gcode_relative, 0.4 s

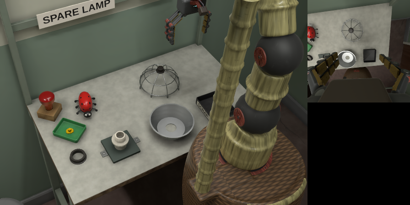R 497 -35 315, 0 0 -100, 0 -100 0, 132. Camera -504 625 1241, 60 -32 -74, -43 -90 4

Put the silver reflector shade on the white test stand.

G91 G1 X-4.6 Y0.1 Z-6.6 A0.9 B0.2 C0.5 S92.0
